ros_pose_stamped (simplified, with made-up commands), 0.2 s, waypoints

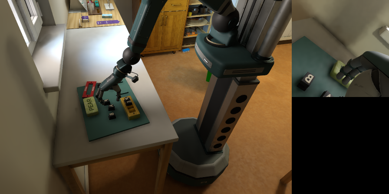R 599 141 871, -1 5 -100, 99 16 0, 54, tips 15 12 124, 21 81 125, 4 81 125. Camera 542 796 1479, -12 -73 -67, -99 14 3
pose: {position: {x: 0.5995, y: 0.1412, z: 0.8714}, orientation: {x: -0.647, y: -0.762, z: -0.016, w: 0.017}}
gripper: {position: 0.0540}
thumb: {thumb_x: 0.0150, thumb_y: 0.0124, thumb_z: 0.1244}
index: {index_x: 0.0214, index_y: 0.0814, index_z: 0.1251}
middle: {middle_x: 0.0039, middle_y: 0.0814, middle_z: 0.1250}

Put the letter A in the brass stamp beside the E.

pose: {position: {x: 0.6000, y: 0.1402, z: 0.8527}, orientation: {x: -0.647, y: -0.762, z: -0.016, w: 0.018}}
gripper: {position: 0.0457}
thumb: {thumb_x: 0.0149, thumb_y: 0.0166, thumb_z: 0.1243}
index: {index_x: 0.0214, index_y: 0.0765, index_z: 0.1251}
middle: {middle_x: 0.0039, middle_y: 0.0765, middle_z: 0.1250}
